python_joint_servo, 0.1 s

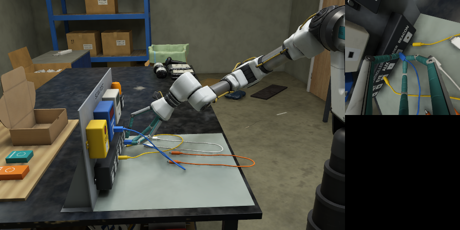R joints 45 43 -67 109 16 -64 -119, 704 -163 59, 71 7 -70, -69 -9 -72, 20, tips 0 -18 199, 9 13 201, -7 14 201. Torso joints 347. Camera 453 831 541, 9 -93 -36, -100 -9 -2
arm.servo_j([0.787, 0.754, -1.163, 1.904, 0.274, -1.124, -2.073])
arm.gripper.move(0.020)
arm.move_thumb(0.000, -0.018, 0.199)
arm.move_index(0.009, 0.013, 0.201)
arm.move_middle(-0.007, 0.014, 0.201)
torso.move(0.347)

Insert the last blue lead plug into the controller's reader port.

arm.servo_j([0.823, 0.725, -1.161, 1.851, 0.294, -1.111, -2.096])
arm.gripper.move(0.007)
arm.move_index(-0.004, 0.003, 0.196)
arm.move_middle(0.006, 0.003, 0.196)
